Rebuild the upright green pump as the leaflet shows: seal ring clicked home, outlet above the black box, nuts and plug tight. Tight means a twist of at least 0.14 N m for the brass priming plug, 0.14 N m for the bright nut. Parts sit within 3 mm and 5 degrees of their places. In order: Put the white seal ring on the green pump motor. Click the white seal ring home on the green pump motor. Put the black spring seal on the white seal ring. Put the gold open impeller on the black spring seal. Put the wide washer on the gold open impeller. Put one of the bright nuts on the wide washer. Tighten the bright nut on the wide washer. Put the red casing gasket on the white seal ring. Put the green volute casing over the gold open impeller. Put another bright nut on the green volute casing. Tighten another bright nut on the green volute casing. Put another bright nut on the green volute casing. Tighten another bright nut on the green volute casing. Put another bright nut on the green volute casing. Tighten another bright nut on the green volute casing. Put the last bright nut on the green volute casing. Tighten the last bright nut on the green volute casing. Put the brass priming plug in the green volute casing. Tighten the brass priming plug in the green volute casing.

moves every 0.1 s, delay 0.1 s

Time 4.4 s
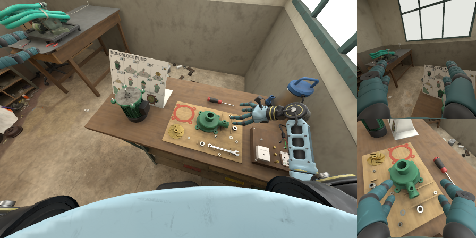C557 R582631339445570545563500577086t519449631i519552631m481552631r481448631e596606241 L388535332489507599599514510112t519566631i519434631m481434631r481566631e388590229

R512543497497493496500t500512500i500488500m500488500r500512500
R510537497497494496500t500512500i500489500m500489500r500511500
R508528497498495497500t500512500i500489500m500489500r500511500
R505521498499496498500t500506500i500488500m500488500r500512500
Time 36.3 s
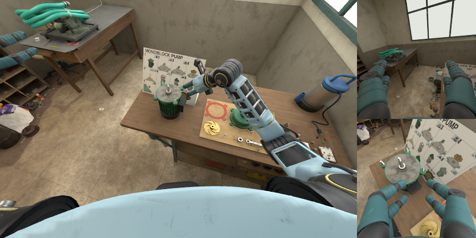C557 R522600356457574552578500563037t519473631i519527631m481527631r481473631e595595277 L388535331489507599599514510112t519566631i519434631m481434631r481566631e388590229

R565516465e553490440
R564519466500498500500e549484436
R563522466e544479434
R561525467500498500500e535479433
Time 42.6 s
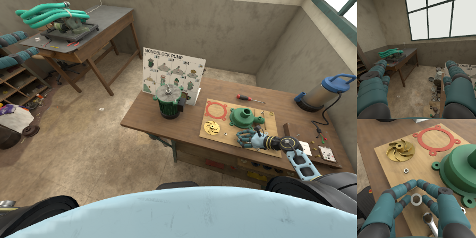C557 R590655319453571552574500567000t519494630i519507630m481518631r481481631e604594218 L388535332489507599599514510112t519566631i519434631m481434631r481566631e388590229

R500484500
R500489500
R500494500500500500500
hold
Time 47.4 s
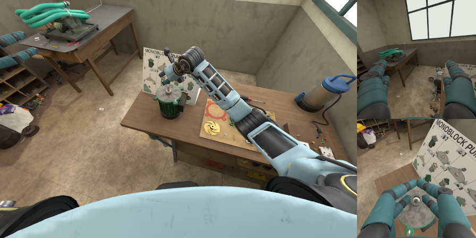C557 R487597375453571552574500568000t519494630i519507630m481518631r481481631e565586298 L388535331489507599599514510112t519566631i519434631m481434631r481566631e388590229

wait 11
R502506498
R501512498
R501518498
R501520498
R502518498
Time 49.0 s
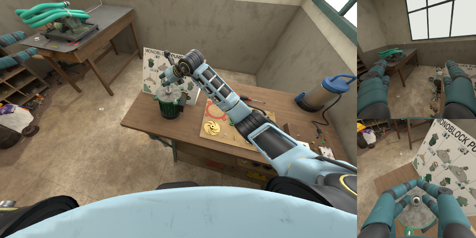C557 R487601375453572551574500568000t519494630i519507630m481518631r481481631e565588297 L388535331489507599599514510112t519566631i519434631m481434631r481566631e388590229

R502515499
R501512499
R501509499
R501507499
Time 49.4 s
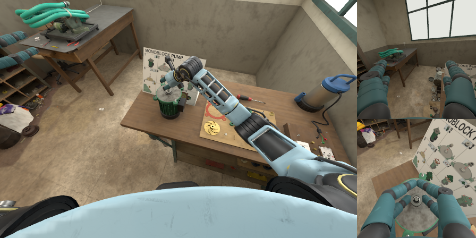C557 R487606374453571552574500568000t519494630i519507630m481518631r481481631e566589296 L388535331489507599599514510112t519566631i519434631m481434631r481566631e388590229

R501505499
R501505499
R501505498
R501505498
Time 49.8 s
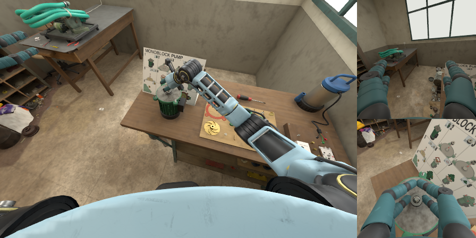C557 R487607375453571552574500568000t519494630i519507630m481518631r481481631e566590295 L388535331489507599599514510112t519566631i519434631m481434631r481566631e388590229

R501504498
hold
R501501499
hold
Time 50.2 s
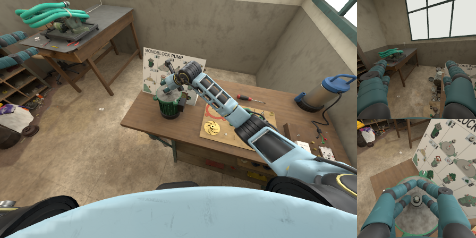C557 R487609374453571552574500568000t519494630i519507630m481518631r481481631e566590295 L388535331489507599599514510112t519566631i519434631m481434631r481566631e388590229

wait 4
R501502499
R501504499
R501506499
R502505499
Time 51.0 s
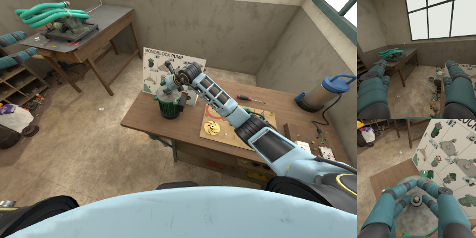C557 R487610374453571551574500568000t519494630i519507630m481518631r481481631e566591294 L388535331489507599599514510112t519566631i519434631m481434631r481566631e388590229

Rt500497500i500502500m500498499r500503499
Rt500488501i500511501m500503500r500497500
R501500499t500482501i500517501m500507500r500494500
Ri500515500m500507500r500494500
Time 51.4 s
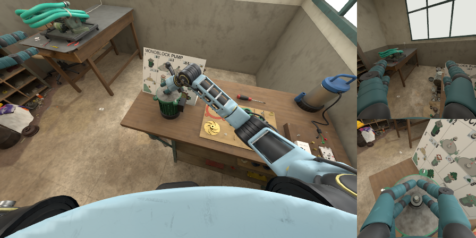C557 R487611374453571552574500568009t519487631i519512631m481519631r481480631e566591294 L388535331489507599599514510112t519566631i519434631m481434631r481566631e388590229

Ri500510500m500505500
Rm500502500
hold
hold
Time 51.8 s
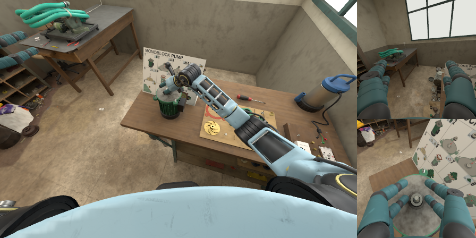C557 R487611374453571552574500568033t519475631i519525631m481525631r481475631e566591294 L388535331489507599599514510112t519566631i519434631m481434631r481566631e388590229

hold
R507483496500499498500t500501500i500499500m500499500r500501500e501496503
R515468492500497494500e506490507
R531462485500493487500e517486509
R547468478499490480500
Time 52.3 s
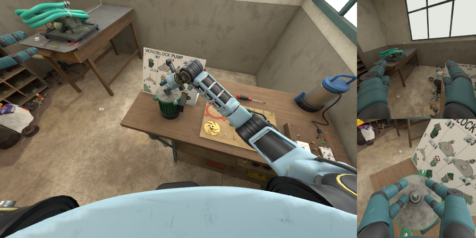C557 R490604372455574550572496570031t519476631i519524631m481524631r481476631e569589295 L388535331489507599599514510112t519566631i519434631m481434631r481566631e389590229

R559477473499487476500
R566486469498486473500
R568494468497485472500
R568500467496484471500e539484494
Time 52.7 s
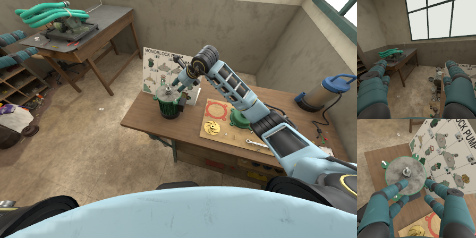C557 R507599365467583545560481578031t519476631i519524631m481524631r481476631e578585296 L388535331489507599599514510112t519566631i519434631m481434631r481566631e388590229

R567509468494483471500e537487490
R566517468493482471500e536489487
R563527470492482472500e534492484
R560535471491482473500
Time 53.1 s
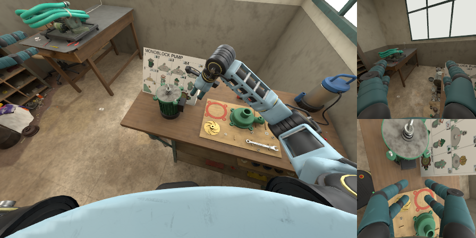C557 R530603354489593536534469589031t519476631i519524631m481524631r481476631e593580292 L388535331489507599599514510112t519566631i519434631m481434631r481566631e388590229

R556543473490482473500
R552549475489481474500
R548554477488481474500
R543557478487482475500
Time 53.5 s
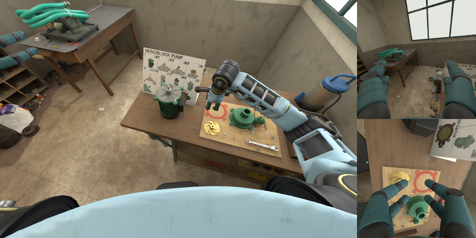C557 R545616347507596527510472596031t519476631i519524631m481524631r481476631e600579287 L388535331489507599599514510112t519566631i519434631m481434631r481566631e388590229

R537559481487482477500
R530558485487483478500
R520554489488485481500
R512548493489488484500
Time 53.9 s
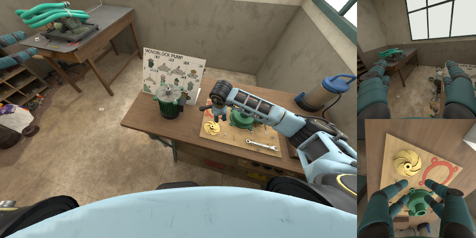C557 R557636341529594516484489598031t519476631i519524631m481524631r481476631e601581285 L388535331489507599599514510112t519566631i519434631m481434631r481566631e388590229

R506538496491490488500
R502528498494493492500e486504509
R501517498496495495500
R501508499
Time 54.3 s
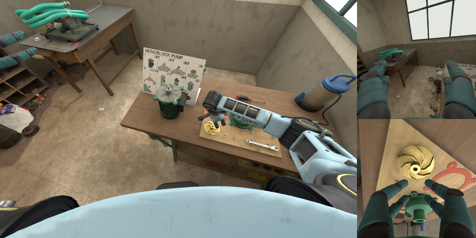C557 R559647340539592511474500597031t519476631i519524631m481524631r481476631e597583287 L388535331489507599599514510112t519566631i519434631m481434631r481566631e388590229

hold
R500501499500500500500
hold
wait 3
R499510499500499500500
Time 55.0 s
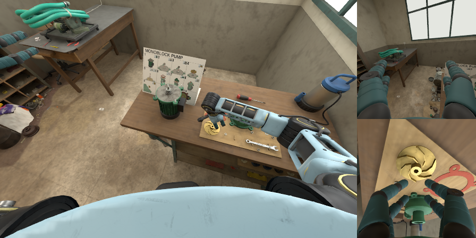C557 R559648340539591510473501596031t519476631i519524631m481524631r481476631e596583288 L388535331489507599599514510112t519566631i519434631m481434631r481566631e388590229

R498519498501498500500
R498524498
R499522498
R499518499500499501500
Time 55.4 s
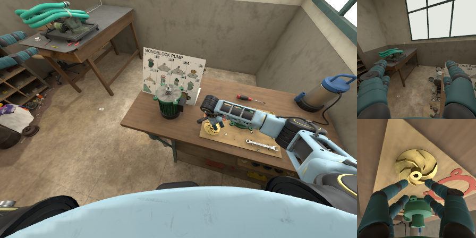C557 R558653340539591511472500596031t519476631i519524631m481524631r481476631e595585287 L388535331489507599599514510112t519566631i519434631m481434631r481566631e388590229

R500513499
R501508499
R501504499
hold
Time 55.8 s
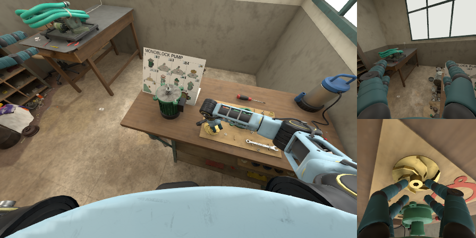C557 R558657340539591511471500596031t519476631i519524631m481524631r481476631e594586287 L388535331489507599599514510112t519566631i519434631m481434631r481566631e388590229

Rt500505500i500495500m500495500r500505500
hold
Rt500505500i500495500r500505500
Rt500500499i500500499m500495500r500505500
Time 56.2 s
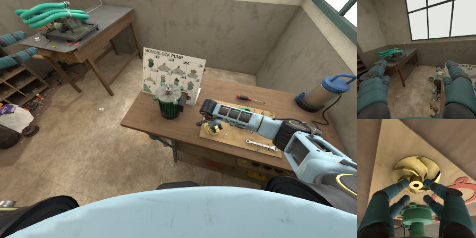C557 R558658340539592511471500596026t519479632i519521631m481520631r481480631e594586287 L388535331489507599599514510112t519566631i519434631m481434631r481566631e388590229

Ri500500499r500505500
Rm500496500r500505500
Rm500495500r500505500
Rt500499500r500505500
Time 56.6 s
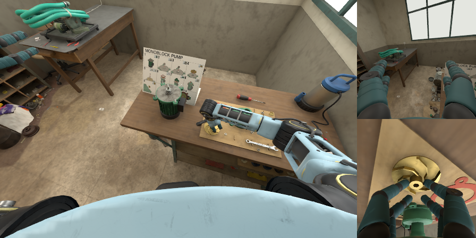C557 R558658340539592511471500596027t519479631i519522631m481516631r481485631e594586287 L388535331489507599599514510112t519566631i519434631m481434631r481566631e388590229

Rm500496500r500505500
Ri500501500m500495500r500505500
Rr500505500
Rm500495500r500505500
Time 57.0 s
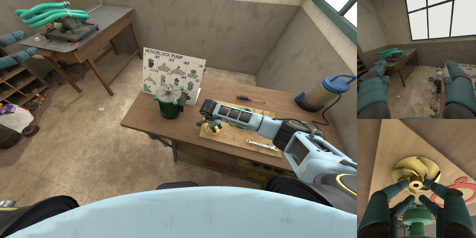C557 R558658340539592511471500596028t519478631i519522631m481512631r481490631e594586287 L388535331489507599599514510112t519566631i519434631m481434631r481566631e388590229

Rm500495500r500505500
Rm500495500r500503500
Rt500507498i500489497m500490495r500511494
Rt500521491i500468485m500471480r500530479
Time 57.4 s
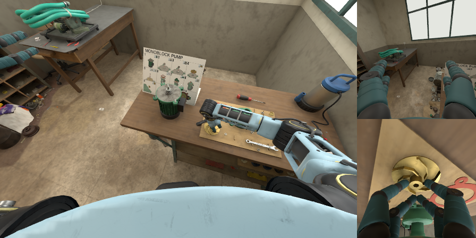C557 R558658340539592511471500596026t519479630i519521630m481507631r481494632e594586287 L388535331489507599599514510112t519566631i519434631m481434631r481566631e388590229

Rt500500501i500499500m500497499r500504499
Rt500513495i500481492m500477487r500523486
Rt500524489i500467481m500465473r500536472
Rm500464473
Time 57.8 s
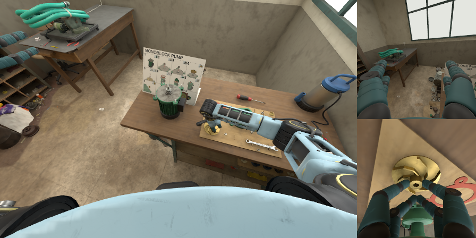C557 R558658340539592512471500596019t519481630i519517629m481505631r481496631e594586287 L388535331489507599599514510112t519566631i519434631m481434631r481566631e388590229

Rt500518493i500474488m500471481r500529480
Rt500515495i500479491m500474485r500526484
R501499499
R501496499t500515494m500474484
R501491499
R501484499
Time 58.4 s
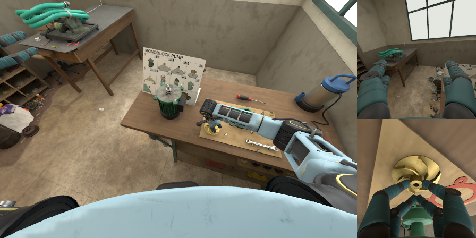C557 R558657339539592512471500596019t519482630i519517629m481505631r481495631e594586287 L388535331489507599599514510112t519566631i519434631m481434631r481566631e388590229

R500479499t500518492i500472486m500470479r500531478
R500478499t500521490i500467481m500465474r500535473
R500479499t500524488i500463477m500462469r500539468
R500485500t500527485i500459472m500459463r500541462
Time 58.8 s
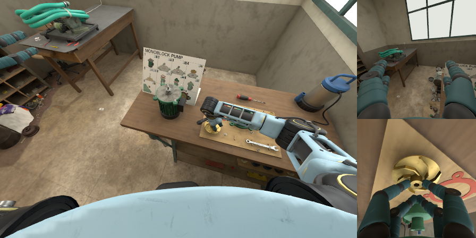C557 R558652339539592512471500596019t519482629i519517630m481505631r481496631e596584287 L388535331489507599599514510112t519566631i519434631m481434631r481566631e388590229

Rt500530482i500456467m500457457r500544456
R500496499t500532481i500455464m500455454r500545453
hold
hold
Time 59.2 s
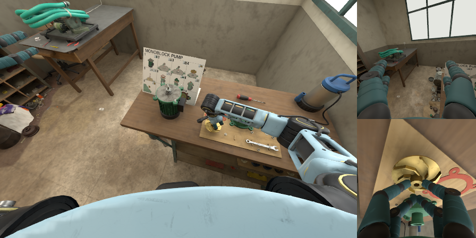C557 R558649339539592511471500596018t519483629i519517630m481505631r481496631e596583288 L388535331489507599599514510112t519566631i519434631m481434631r481566631e388590229

hold
R501487499503508503500
R500475500506516507500
R498463505509526510500
R495457510510533513500
